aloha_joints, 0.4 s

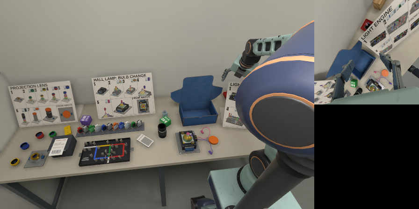R joints -4 0 -13 116 0 39 35, 507 -75 339, 42 -7 -91, -64 -73 -24, 92. Torso joints 440. Base. Camera -207 377 896, 73 -3 -68, -9 -99 -5
[-0.068, 0.001, -0.224, 2.021, -0.002, 0.683, 0.614, 0.67, 0.440, 0.000, 0.000, 0.000]

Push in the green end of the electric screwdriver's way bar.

[-0.067, 0.002, -0.225, 2.020, 0.002, 0.684, 0.610, 0.67, 0.440, 0.021, -0.047, 0.000]
